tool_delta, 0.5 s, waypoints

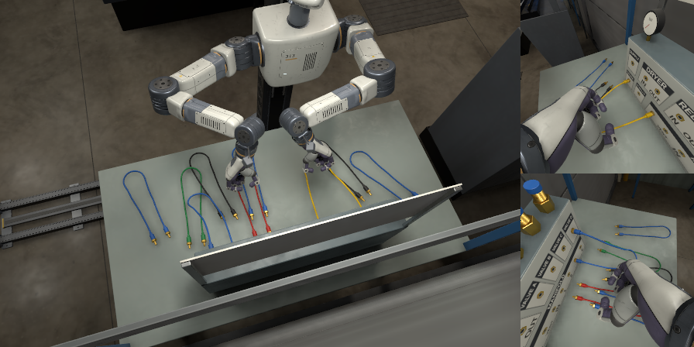R -13 1135 427, 45 81 -37, -89 41 -19, 14, tips 17 26 106, 17 68 108, 6 44 74, -10 40 66, -21 39 59. L 217 1141 492, -6 88 -48, -96 -18 -21, 14, tips 17 -26 106, 17 -68 108, 7 -44 74, -10 -41 66, -21 -39 60. Base. Camera 1350, 2 92 39, 100 -2 0

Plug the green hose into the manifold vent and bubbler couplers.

R500500499500500500501t500499500i500500500m500500500r500500500l500500500 L498506496500500501501t499501500i500500500m500500500r500500499l500500500 B500500500
